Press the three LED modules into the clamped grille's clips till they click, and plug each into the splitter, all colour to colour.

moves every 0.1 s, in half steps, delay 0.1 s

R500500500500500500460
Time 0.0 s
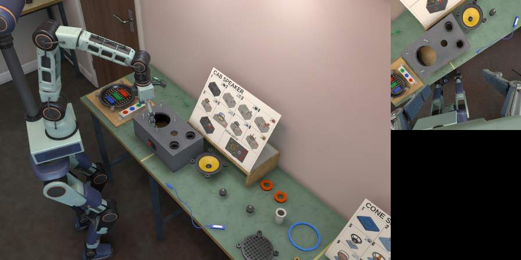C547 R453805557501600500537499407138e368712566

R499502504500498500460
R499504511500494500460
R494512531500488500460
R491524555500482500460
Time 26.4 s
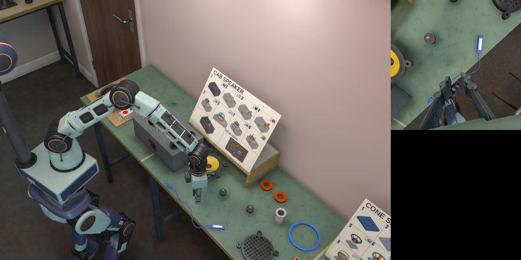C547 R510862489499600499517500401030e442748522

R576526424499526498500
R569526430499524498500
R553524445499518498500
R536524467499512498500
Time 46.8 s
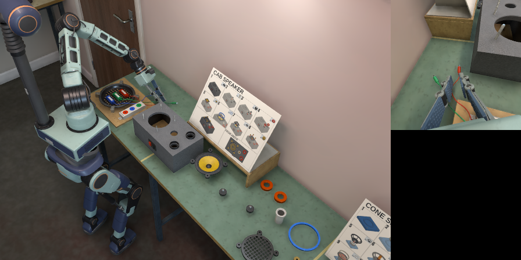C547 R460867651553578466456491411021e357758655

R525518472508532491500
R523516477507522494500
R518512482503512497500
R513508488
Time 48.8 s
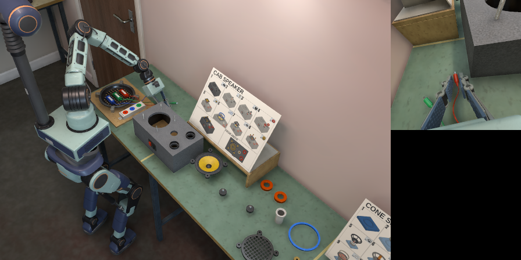C547 R468880643550576459436500423015e366771663

hold
hold
hold
R495488505501498504500
R490478509503496510500
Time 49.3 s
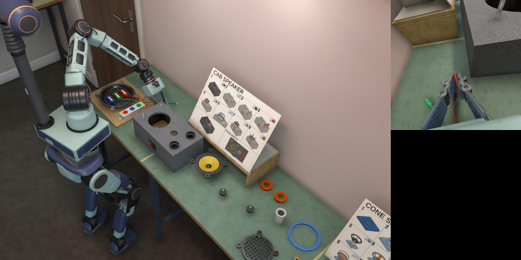C547 R468880643550576459436500423011e366771663

R485470513503492518500
R481468514503488526500
R479472512505484532500
R479480508506482536500
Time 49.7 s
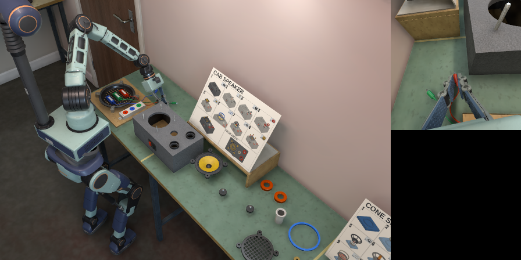C547 R465874645542583463441494420011e370758657

R476484505506482536500
R472482504506484536500
R463482500506484536500
R458482498508482535500
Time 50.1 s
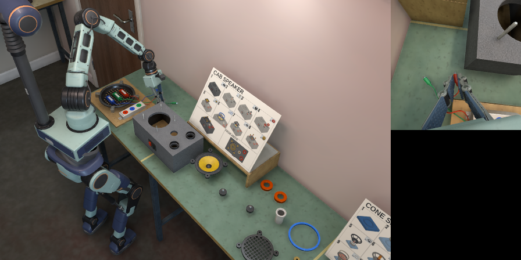C547 R458869646521594472457484411011e386741644

R452484493506482536500
R445484489506484536500
R445486489506484536500
R445486489506484536500
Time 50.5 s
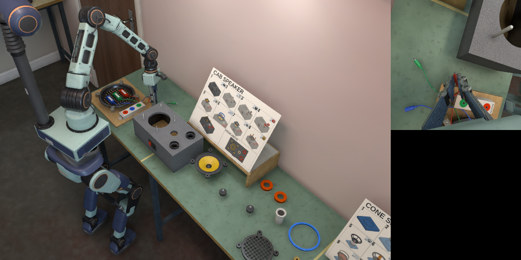C547 R449866645502598478472480406011e392735636

R449486490506484536500
R454488490506482536500
R453488488506482536500
R451488489505484534500
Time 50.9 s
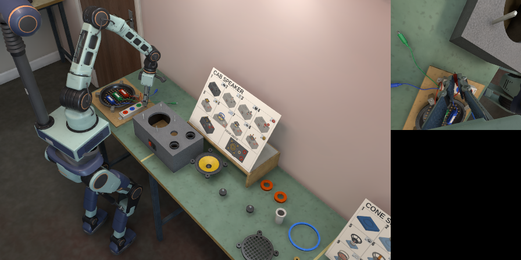C547 R438863642480596482490479403011e399731629

R442486487505484534500
R440486486504484536500
R446488486504484536500
R454492490506482536500
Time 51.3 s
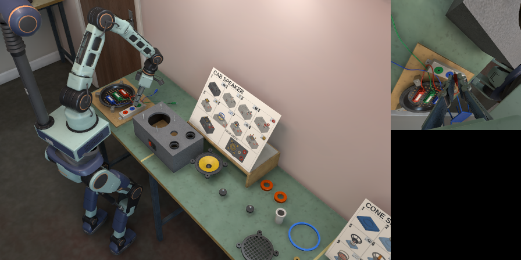C547 R426860640458589481508483402011e404732627

R462496492505482534500
R473500493505484534500
R484506494505484534500
R493510496506486529500
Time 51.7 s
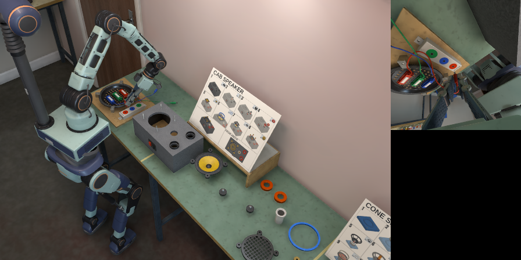C547 R417859638439576478524492403011e412737628

R496518499505490524500
R498526501502492516500
R500524500
R500516500
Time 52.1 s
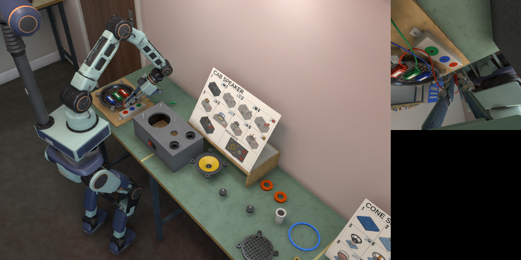C547 R416863637428565474534500406011e421747632

R500508500
hold
hold
hold
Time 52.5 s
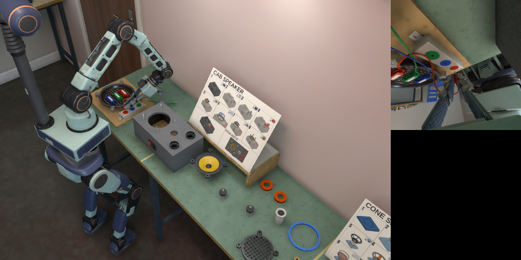C547 R416865637428565474534500406011e422748633

hold
R499504498
R499510496501498498500
R499514498
R498516501
R500516500
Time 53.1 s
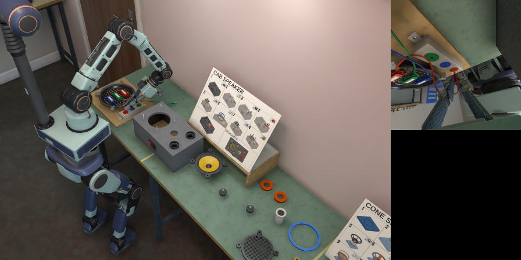C547 R416868637429566474535500406011e422750633

R500516500
R500516500
R500522500
R500526500
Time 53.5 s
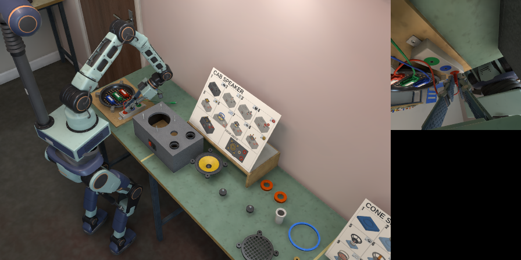C547 R416869637429565474535501406011e423751634

R500528500
hold
R500518500
hold
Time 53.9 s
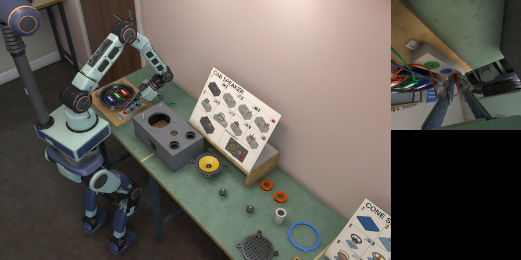C547 R416871637428564474535501406011e424753635

hold
R500512500
R500506500
R500500500
R500496500
